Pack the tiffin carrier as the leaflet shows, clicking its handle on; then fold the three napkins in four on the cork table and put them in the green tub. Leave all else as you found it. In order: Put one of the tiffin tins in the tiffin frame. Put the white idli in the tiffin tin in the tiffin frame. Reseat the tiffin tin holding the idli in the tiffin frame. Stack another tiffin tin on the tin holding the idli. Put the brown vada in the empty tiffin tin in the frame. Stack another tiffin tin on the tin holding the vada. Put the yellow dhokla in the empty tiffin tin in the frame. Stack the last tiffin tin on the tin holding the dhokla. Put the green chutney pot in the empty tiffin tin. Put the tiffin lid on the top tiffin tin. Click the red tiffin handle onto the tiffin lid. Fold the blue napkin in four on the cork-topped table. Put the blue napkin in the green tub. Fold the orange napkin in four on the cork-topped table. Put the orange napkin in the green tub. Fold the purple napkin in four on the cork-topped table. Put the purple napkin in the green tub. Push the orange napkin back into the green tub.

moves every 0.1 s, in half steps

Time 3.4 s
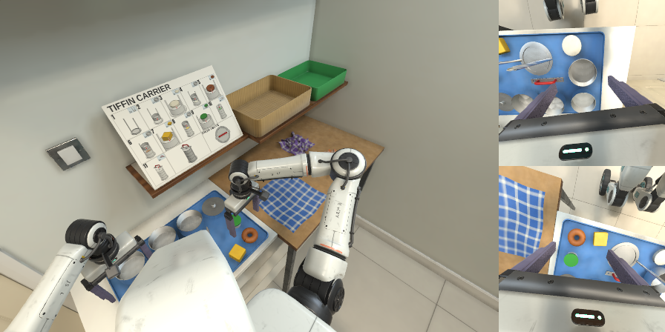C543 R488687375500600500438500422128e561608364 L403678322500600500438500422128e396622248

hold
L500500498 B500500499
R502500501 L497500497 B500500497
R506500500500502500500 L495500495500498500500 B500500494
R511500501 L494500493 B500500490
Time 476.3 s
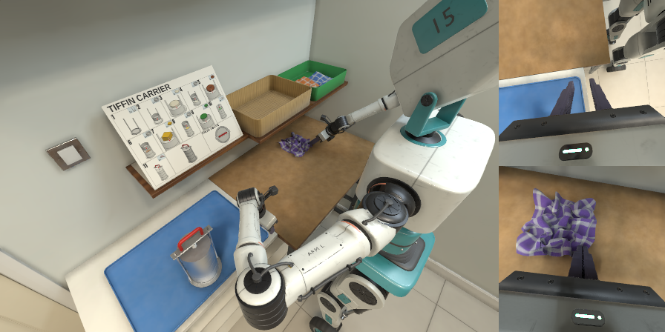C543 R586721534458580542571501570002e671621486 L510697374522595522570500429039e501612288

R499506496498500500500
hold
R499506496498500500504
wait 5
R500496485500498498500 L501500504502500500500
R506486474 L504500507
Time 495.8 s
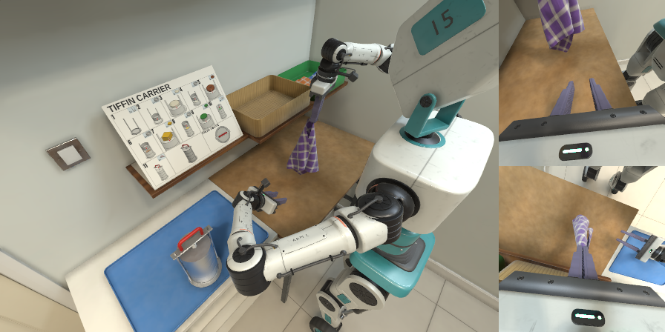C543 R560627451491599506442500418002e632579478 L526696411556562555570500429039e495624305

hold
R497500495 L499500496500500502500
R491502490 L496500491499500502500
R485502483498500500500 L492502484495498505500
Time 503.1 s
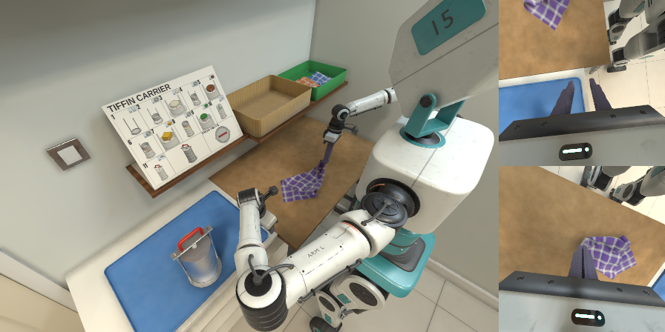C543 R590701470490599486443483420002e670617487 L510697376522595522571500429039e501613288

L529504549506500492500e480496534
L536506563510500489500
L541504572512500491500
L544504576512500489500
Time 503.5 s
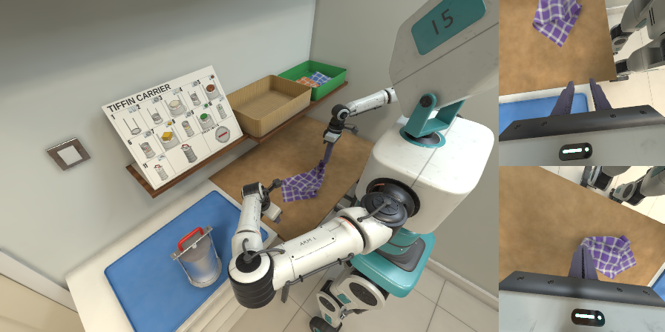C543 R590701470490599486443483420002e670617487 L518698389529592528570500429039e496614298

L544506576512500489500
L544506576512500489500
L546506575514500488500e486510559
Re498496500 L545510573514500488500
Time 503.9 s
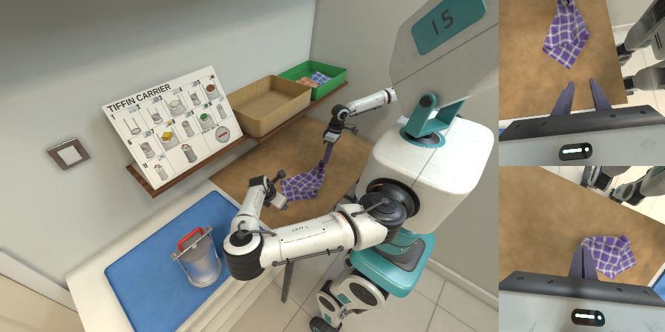C543 R590702470490599486443483420002e670617487 L528700406537586536570500429039e492616312

L545512571510500491500
L545516571508500492500
L544522569509498494500
L544524567509498494500
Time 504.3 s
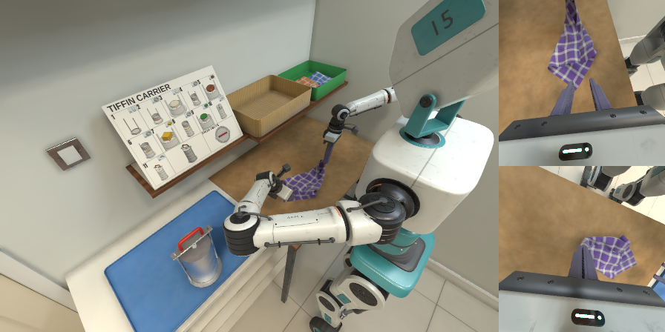C543 R590701470490599486443483420002e670616487 L538704421542581541570500429039e491621326

L542522562507500494500
L536520553507500494500
L526516539
L516508525504500499500
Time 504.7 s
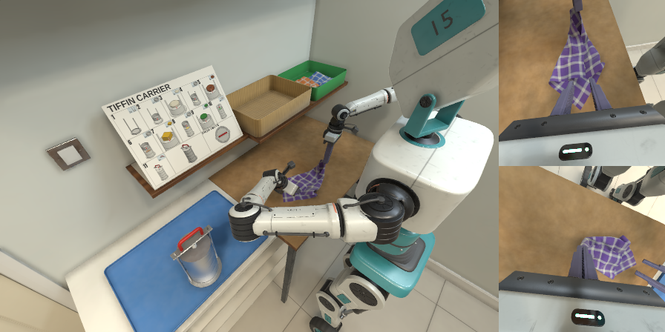C543 R590701470490599486443483420002e670616487 L546708433545577544570500429039e493627338

L507504511502500500500
L501500504
hold
hold
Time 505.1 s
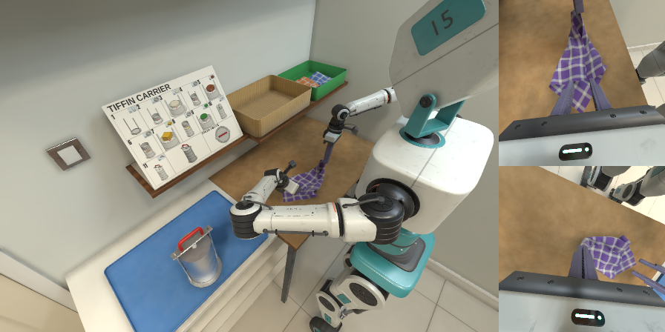C543 R590701470490598486443483420002e670616487 L547709435546577545570500429039e493628339

L503502505500500500497
L507506513500500500495
L514510523
L520510530
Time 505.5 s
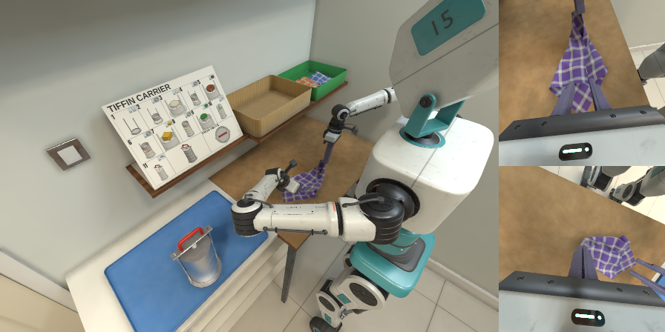C543 R590701470490599486443483420002e670616487 L549710438546577545570500429034e494629342

L521512534500500500496
L521516534
L517524527
L511530518
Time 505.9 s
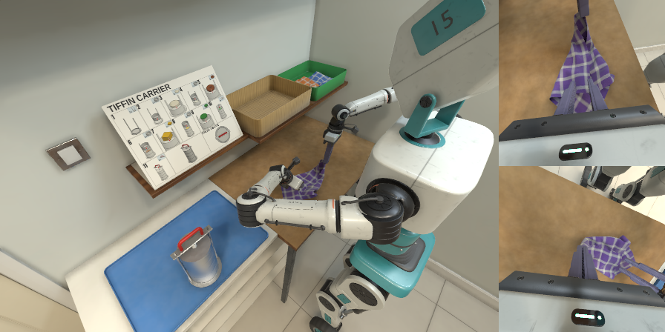C543 R590701470490599486443483420002e670616487 L554714445546577545570500429030e497632350

L506534509
L505534505
L502526501
L500518500
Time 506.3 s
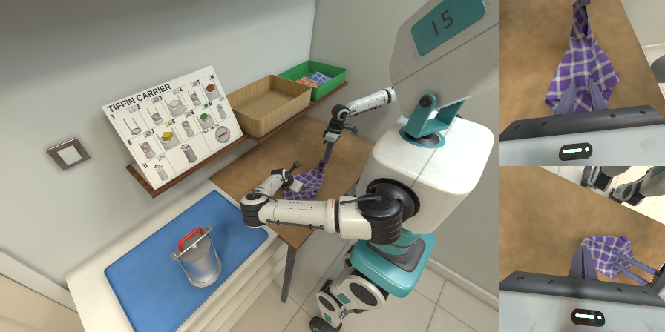C543 R590701470490598486443483420002e670616487 L555721446546577545570500429030e499637352

L500508500500500500497
L500506500500500500496
L500506500500500500509
hold
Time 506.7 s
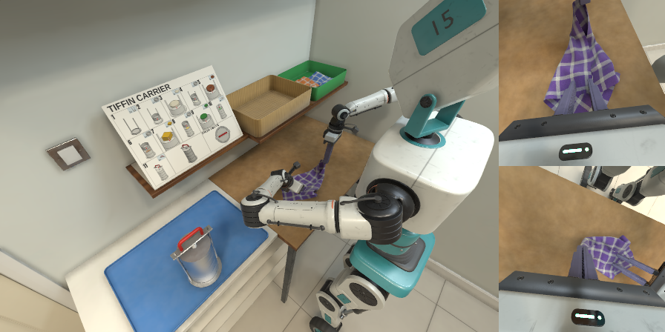C543 R590701470490598486443483420002e670616487 L555721446546576545570500429028e500637352

hold
hold
hold
L500506498498500500495
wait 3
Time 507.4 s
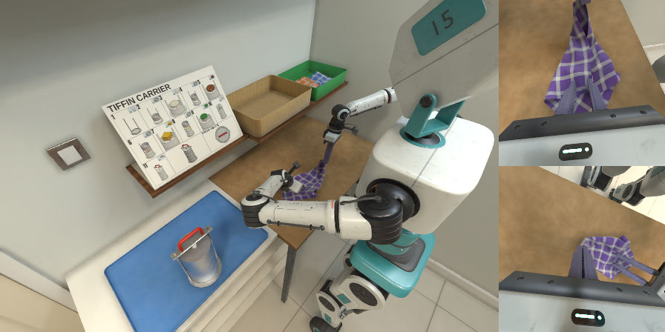C543 R590701470490598486443483420002e670616487 L555721446546576545570500429026e500637352

hold
hold
L500506498498500500495
hold
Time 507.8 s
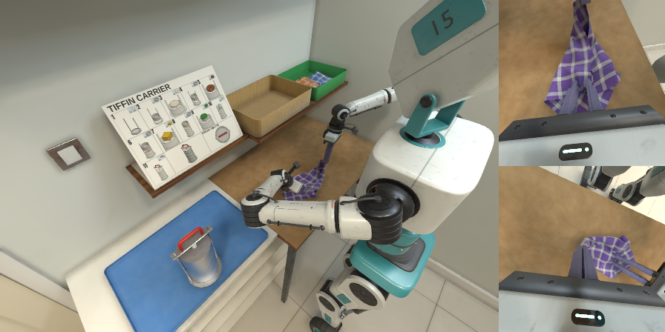C543 R590701470490598486443483420002e670616487 L555721446546576545570500429019e500637352

hold
hold
L501506498500500500495
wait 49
L500506498498500500495
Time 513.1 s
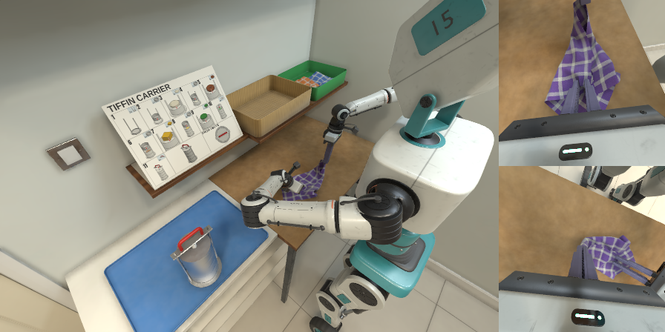C543 R590701470490598486443483420002e670616487 L555721446546576546570500429014e500637352

Le500492506
hold
L500506498498500500497
hold
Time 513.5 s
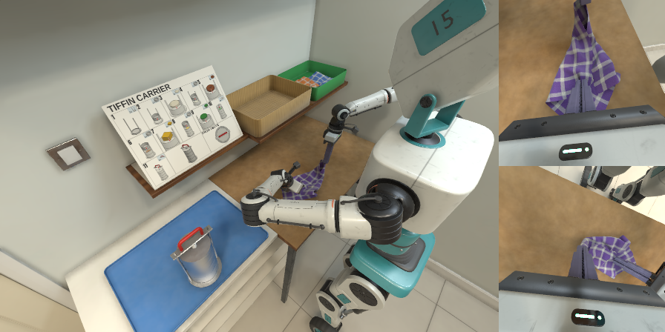C543 R590701470490598486443483420002e670616487 L555721446546576545570500429003e500636353

L500506498498500500497
hold
hold
L500506498500500502504
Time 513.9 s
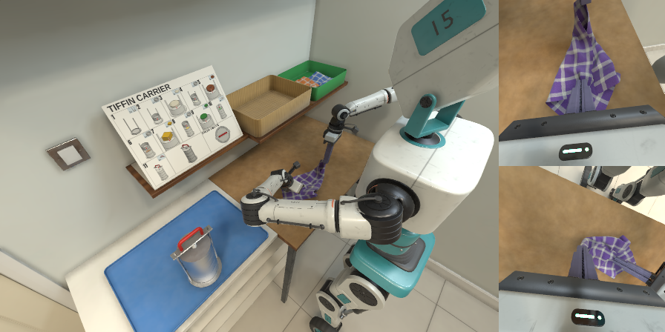C543 R590701470490598486443483420002e670616487 L555721447546576545570500429002e500636353

hold
L500506498498500500500
hold
hold
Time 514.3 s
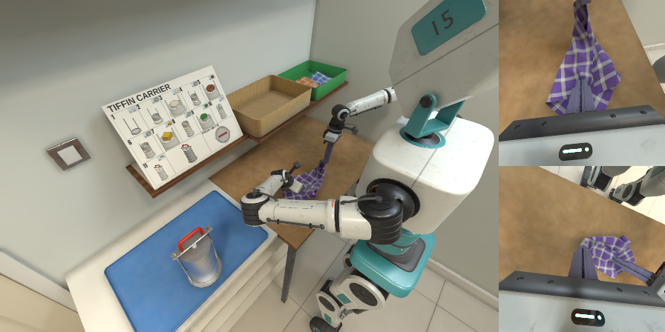C543 R590701470490598486443483420002e670616487 L555721447546576546570500429002e500636353

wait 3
R498498500 L499498496
R498496500500498500500 L499486494
R498492500 L497470495
R498488500502498500500 L497458495
